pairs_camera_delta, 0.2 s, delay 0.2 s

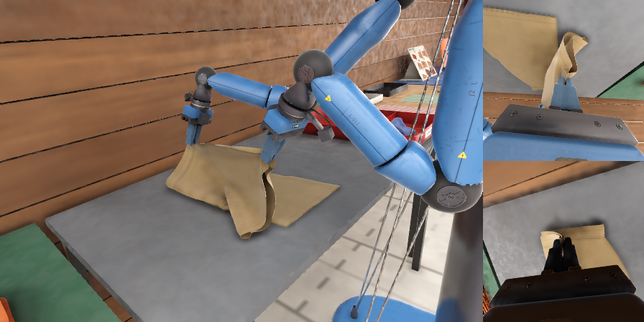R -175 -70 1112, -27 90 35, 67 -9 74, 9. L 62 -12 739, -33 72 62, -73 23 -65, 3. Base. Camera 458, -8 -93 -36

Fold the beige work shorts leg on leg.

R: position x=-24 y=+13 z=-31 rotation rx=-0.3 ry=-1.3 rz=+0.0 grip=-4 | L: position x=-18 y=+12 z=-26 rotation rx=+0.0 ry=-1.0 rz=-0.4 grip=-1 | base forward=-15 left=-22 turn_left=-1.0
